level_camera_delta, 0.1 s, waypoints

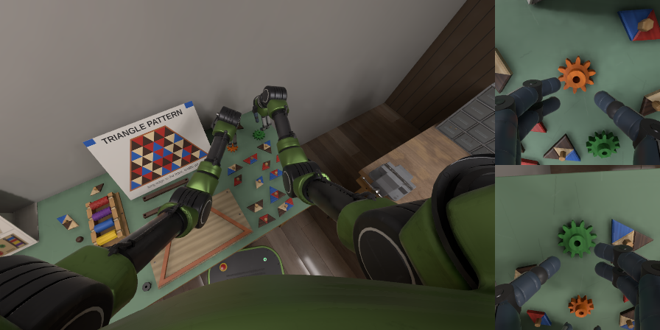R 64 744 644, 0 100 0, 54 0 -84, 36, tips 0 -27 145, 12 26 146, -12 26 146. L -74 766 565, 0 100 0, -10 0 100, 36, tips 0 27 146, 12 -26 147, -12 -26 147. Base. Camera 838, 0 88 48, 100 0 0

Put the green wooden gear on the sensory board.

R501500500501499500501t500500500i500500500m500500500 L496531500500499500499t500498500i500502500m500502500 B500500500
